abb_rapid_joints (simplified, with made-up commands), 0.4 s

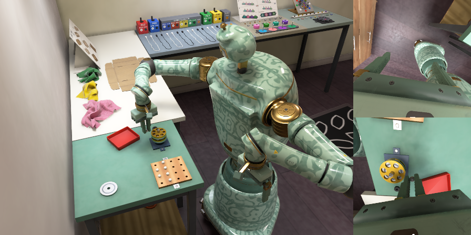R joints 98 50 -80 116 129 -119 11, 475 -212 98, 0 0 -100, 100 10 0, 13. L joints 87 84 -58 144 151 -128 107, 313 320 136, -9 0 -100, 0 -100 0, 110. Torso joints 213. Base. Camera 843 780 924, -38 -71 -59, -87 50 -4
T_ROB_R: MoveAbsJ [98.4,49.5,-80.2,115.7,129.3,-119.3,10.8], v10, fine, tool0;
T_ROB_R: g_MoveTo 13.0;
T_ROB_L: MoveAbsJ [86.6,84.4,-58.3,143.7,150.9,-128.0,106.5], v10, fine, tool0;
T_ROB_L: g_MoveTo 110.0;
Set_torso [213.5];
Set_base [0.0,0.0,0.0];

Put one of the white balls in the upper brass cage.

T_ROB_R: MoveAbsJ [98.9,54.5,-80.8,123.9,130.5,-118.5,13.8], v100, fine, tool0;
T_ROB_R: g_MoveTo 11.1;
T_ROB_L: MoveAbsJ [86.6,84.5,-58.3,143.7,150.9,-128.0,106.5], v10, fine, tool0;
